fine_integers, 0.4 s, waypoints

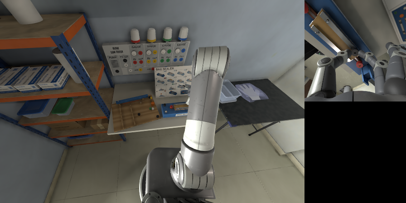R 591 -165 950, 1 0 -100, 82 -57 0, 18, tips 0 -22 175, 30 96 176, 0 19 178, -30 99 175. Base. Camera 15 157 1683, 61 1 -79, 2 -100 0
59137,-16472,94972,27823,14575,105,1760,0,-2219,17527,3034,9580,17581,0,1871,17758,-3034,9867,17456,0,0,0

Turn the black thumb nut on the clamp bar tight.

59084,-16368,95063,28032,14181,31,2451,0,-2625,17539,3034,9701,17485,0,2283,17729,-3034,10017,17465,-2,-1,2
